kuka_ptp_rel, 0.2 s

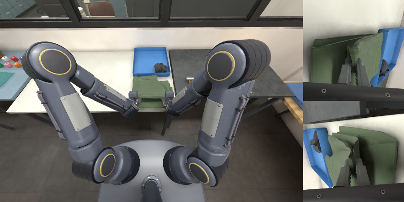R joints -33 39 -14 136 -144 41 68, 454 -103 867, 75 1 -66, -66 -1 -75, 10. L joints -9 39 14 136 -135 53 51, 453 106 867, 75 1 -66, 66 1 75, 8. Torso joints 474. Base. Head 0 58. Camera 42 0 1474, 53 0 -85, 0 -100 0

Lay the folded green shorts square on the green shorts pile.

R: PTP_REL {A1 1.03, A2 2.45, A3 1.31, A4 1.69, A5 -1.99, A6 4.36, A7 3.03}
R: GRIP(5.8)
L: PTP_REL {A1 0.55, A2 3.06, A3 -0.05, A4 1.72, A5 -3.73, A6 4.37, A7 3.78}
L: GRIP(4.7)
